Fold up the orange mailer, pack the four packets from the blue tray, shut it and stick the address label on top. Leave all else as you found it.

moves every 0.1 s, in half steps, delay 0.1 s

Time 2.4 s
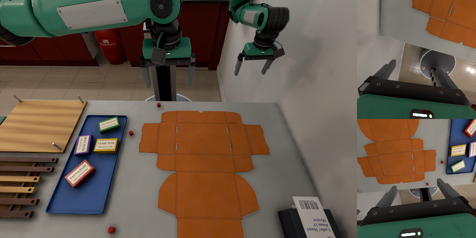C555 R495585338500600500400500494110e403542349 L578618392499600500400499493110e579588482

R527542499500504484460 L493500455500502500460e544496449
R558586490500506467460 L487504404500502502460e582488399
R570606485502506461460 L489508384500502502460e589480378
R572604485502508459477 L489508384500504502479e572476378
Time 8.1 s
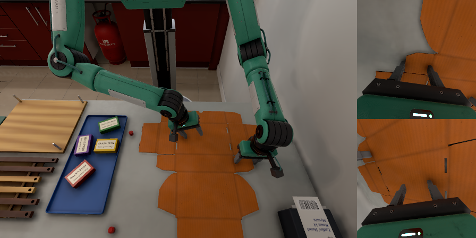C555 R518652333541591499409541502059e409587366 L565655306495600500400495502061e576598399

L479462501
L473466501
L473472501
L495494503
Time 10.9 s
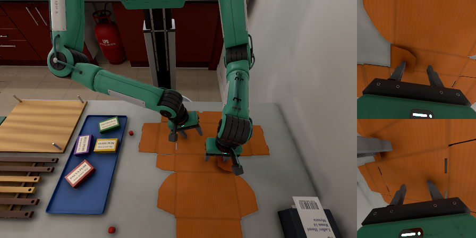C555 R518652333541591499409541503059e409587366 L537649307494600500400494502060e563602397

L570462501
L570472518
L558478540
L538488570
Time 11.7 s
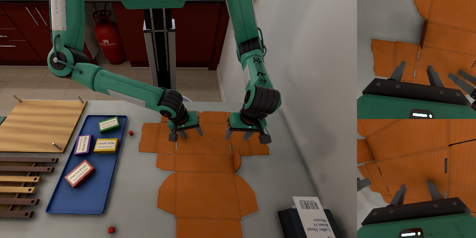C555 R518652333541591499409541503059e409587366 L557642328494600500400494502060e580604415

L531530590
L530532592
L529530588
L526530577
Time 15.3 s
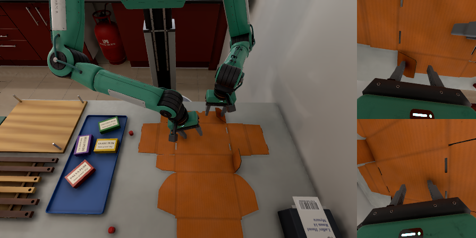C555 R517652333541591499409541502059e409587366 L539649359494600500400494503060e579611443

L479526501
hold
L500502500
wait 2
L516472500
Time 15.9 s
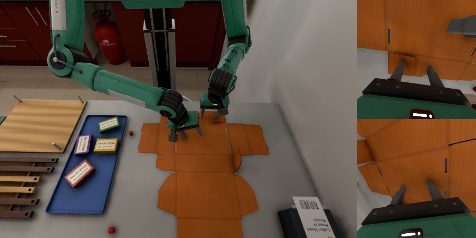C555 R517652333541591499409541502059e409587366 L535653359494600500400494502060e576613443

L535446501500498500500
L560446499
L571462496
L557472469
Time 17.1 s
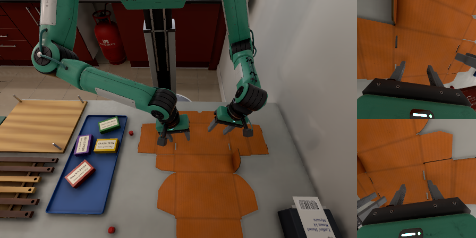C555 R501646324520598499402520502060e404579360 L539647335466594501406466501060e574611425

R434524436500502516500 L490530498499500506500
R453532442500500508500 L498516501
R470536455
R486536474
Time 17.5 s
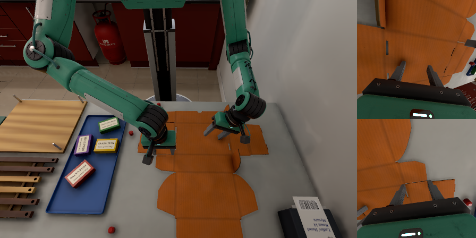C555 R487651311507600500400507502060e405575357 L535651333458591500409458502059e571611425

R498528491
R504514501 L496514501
R501512502
hold
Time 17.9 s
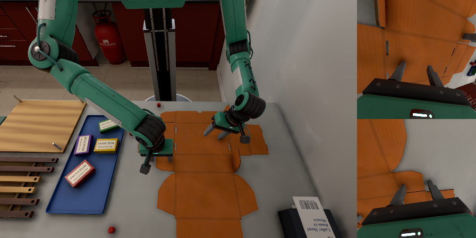C555 R485656308505600500400505502060e407575357 L535651333459591500409459502059e571611425

hold
R507510498
R512506495
R517504492499500496500
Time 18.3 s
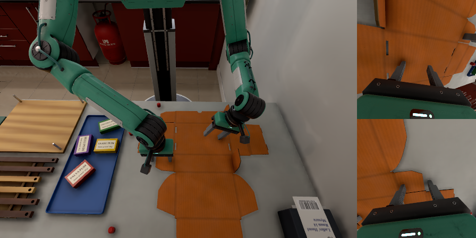C555 R485656308504600500400504502061e408575357 L535652333459591500409459502059e571611424

R519502490
R514502493499500496500
R507498498
R506486500
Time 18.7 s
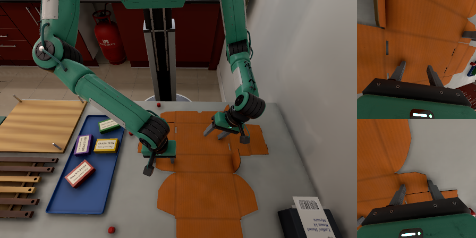C555 R487656306505600500400505504061e411575357 L535652333459591500409459501059e571611424

R508472500
R512462501
R518460503
R524464502
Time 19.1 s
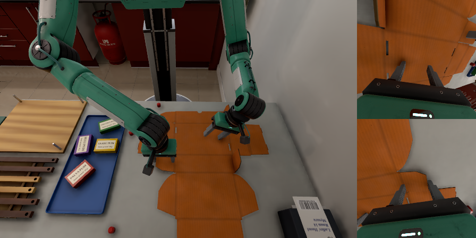C555 R488651306505600500400505503061e410573356 L535652333459591500409459501059e571611424

R522470502
R501492502
R479520503
R470542503e483524516
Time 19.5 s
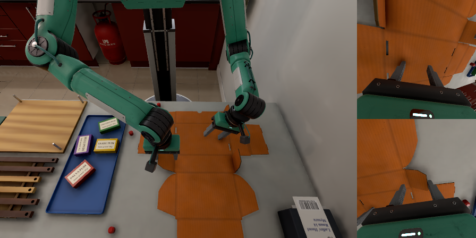C555 R490646306505600500400505503060e410571354 L536652333459591500409459501059e571611425

R477546500
R496530501
R516502500
R531474502
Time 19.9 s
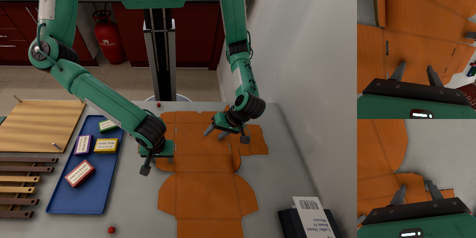C555 R486654306506600500400506503060e409575357 L536652333459591500409459501059e571611425

R535456499
R554456499
R570472501
R584490503
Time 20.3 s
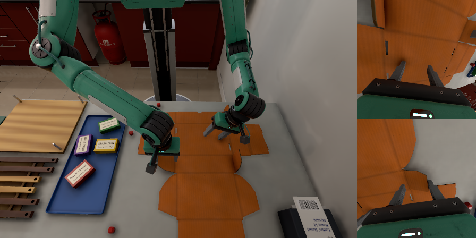C555 R492647305505600500400505503062e413572355 L536651333460592500408460501060e571611424

R582502500
R577510499
R566518498
R552530499 L495514505
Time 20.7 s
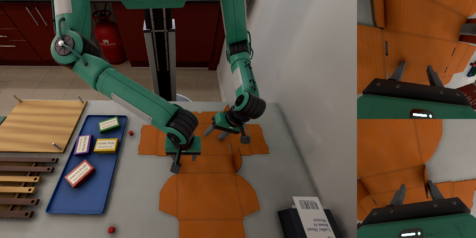C555 R509647305506600500400505503060e430570355 L536652333459591500409459501059e571611425

R537536499
R518524501
R504506499
hold
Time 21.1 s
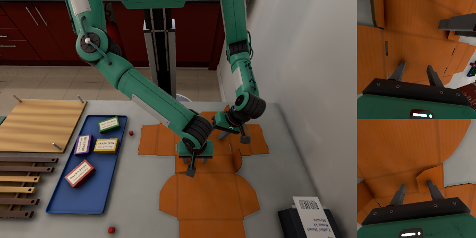C555 R518653305506600500400506503060e443570359 L536652333459591500409459501058e571611425

hold
hold
R484472504500496500500
R467448506500492500500
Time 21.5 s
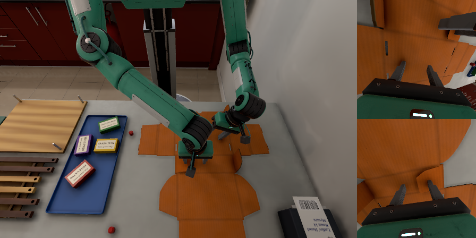C555 R517653305506600500400506503060e443570359 L536652333459591500409459501059e571611425

R442448502e415498478
R427462504e408506487
R429474521e407508493
R441480545
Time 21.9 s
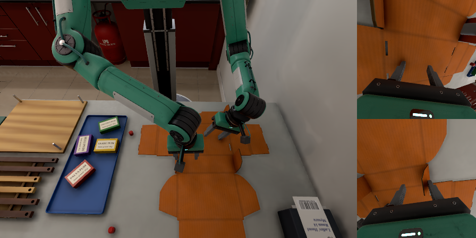C555 R507643306506600500400506500060e426570355 L536652333459591500409459501059e571611425

R459490572
R475498591
R479510598
R475520597
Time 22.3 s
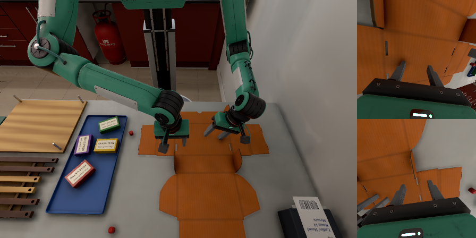C555 R498641319506600500400506500060e409573355 L536652333459591500409459501059e571611425

R471526596e453534529
R468528593
R468530593
R469530589
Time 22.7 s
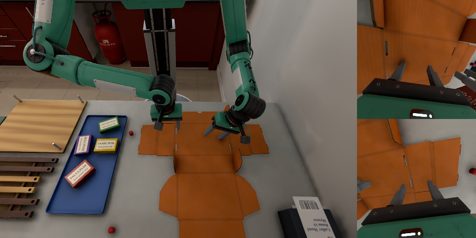C555 R492646340506600500400506500060e399579361 L536652333459591500409459501059e571611425

R474532578
R480530561
R491528535
R499528512
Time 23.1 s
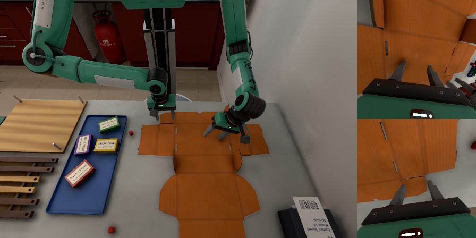C555 R486653356506600500400506500060e392584367 L536652333459591500409459501059e571611425

R501518502
hold
hold
R507504498500498498500
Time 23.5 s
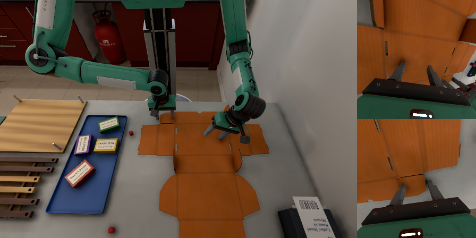C555 R486656358505600500400505500060e392585368 L536652333459591500409459501059e571611425

R513502497
hold
R509498496
R509486496
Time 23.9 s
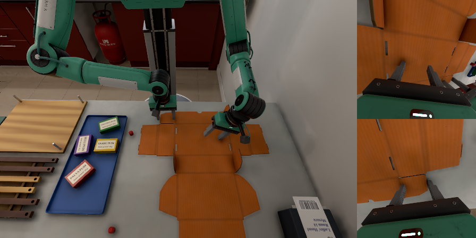C555 R487656358505600500400505499061e394585367 L536652333460591500409460501059e571611425

R509472498e500496498
R513462499e503494495
R519462499e508492492
R523464498
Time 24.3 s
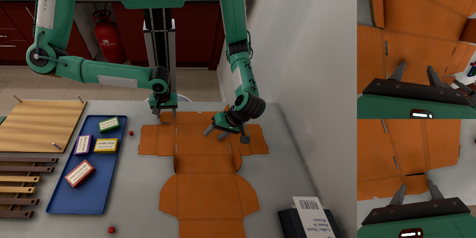C555 R488651358505600500400505499061e394584367 L536652333460591500409460501059e571611425

R523468498
R502494499
R478520498
R469542498
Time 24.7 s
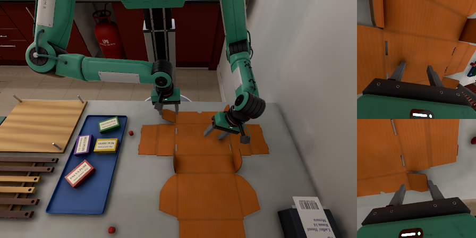C555 R490646358505600500400505499060e395583365 L536652333459591500409459502059e571611425

R478546498
R498530500
R516504500
R529474501
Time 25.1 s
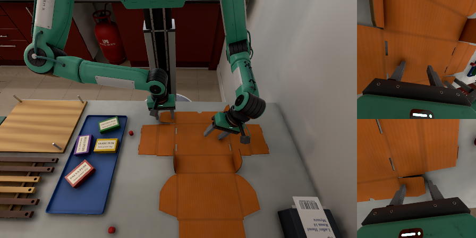C555 R486654357506600500400506499060e392585367 L536652333459591500409459501059e571611425

R537454501
R553458501
R568474501
R578488501e569508497
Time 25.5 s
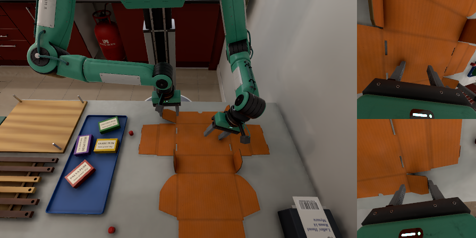C555 R493647357505600500400505499061e398583365 L536651333460592500408460502060e571611424

R578498501e572510502
R572510502e569508503
R566518500e567508505
R553530501
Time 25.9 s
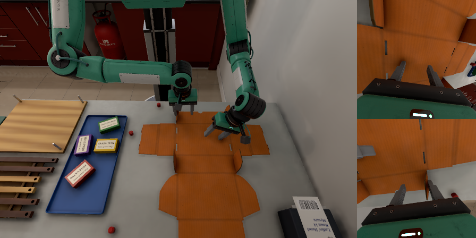C555 R509647358506600500400506499060e414584364 L536652333459591500409459502059e571611425

R537536501
R518526503
hold
hold
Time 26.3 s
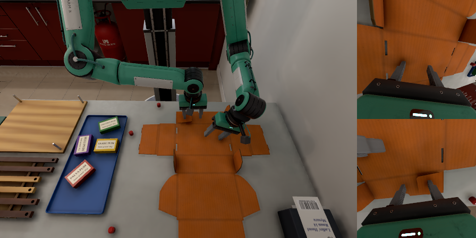C555 R518653358506600500400506499060e423586366 L536652333459591500409459502059e571611425

hold
R483472502500504500500
R467448502500506500500
R450452502498504500500
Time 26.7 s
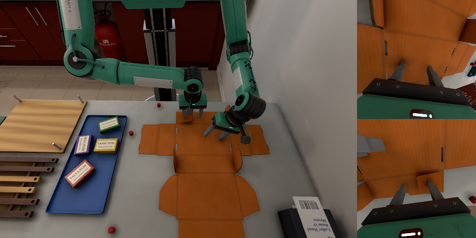C555 R517651358506600500400506500060e421586366 L536652333459591500409459502059e571611425

R439472503492502500500
R446492503477502502500e454500501
R463508501462502505500e478506507
R475516502453500507500
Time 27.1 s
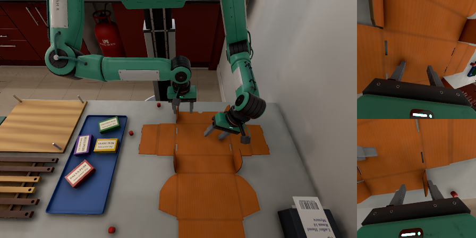C555 R506644358506599491400506502060e410584364 L536652333460591500409460502059e571611425

R479516503449500507500e510494494
R478516505449502507500e523478481
R477514502451502506500e533470475
R485508500470500503500e525480484
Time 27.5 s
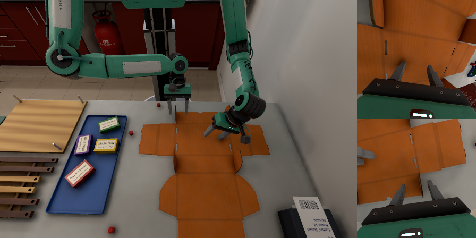C555 R501648359500590456400501501060e411583363 L536652333459591499409459502059e571611425

hold
hold
R498498501500500500500
hold
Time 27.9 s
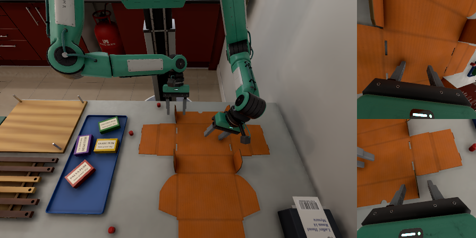C555 R499649359499583444400500501060e414580360 L536652333459591500409459502059e571611425

hold
R498500500500500500460
R498500500500500500460
R500500500500500500460
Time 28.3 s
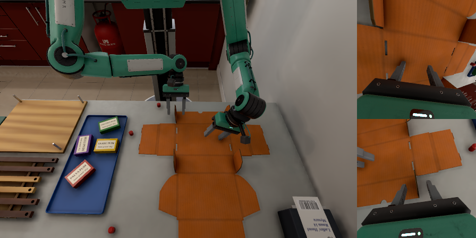C555 R499649359499583444400500501044e414580361 L536652333459591500409459502059e571611425

R500500502500500500467
hold
hold
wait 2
L493508504
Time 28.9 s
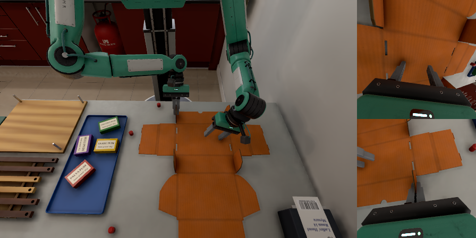C555 R499649359500583444400500501002e414580360 L536652333459591500409459502059e571611425

L496484501
R500498502500502500500 L499458498
R504498509e511496499 L503460503
R509496521500502500500e522492495 L508482517
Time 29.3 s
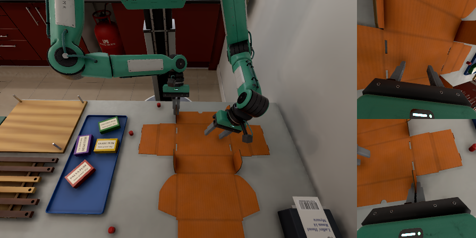C555 R499649359499583444400500502002e414580361 L536646332458591500409458502060e571611424

R513496530500502500500e533486492 L511496528
R515498531500502500500e540482490 L515498531500502500500
R516500527500502500500e537484491 L514498526500504500500
R511500521502502500500e531486493 L514498518502504499500
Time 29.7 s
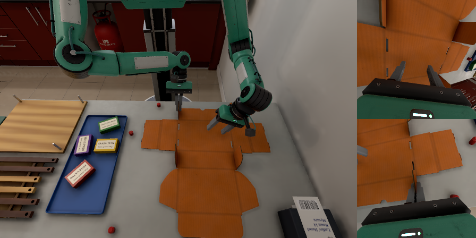C555 R502649365498583444400500503002e421578359 L539646337458591500409458503060e574611428

R504498509515500500500e508472484 L528496497510504484500
R499494498532500498500e489458472 L548492473519504466500
R497492489544500497500 L557488461523504458500e532454407
R498490485552500499500 L560488460523506458500e543440404
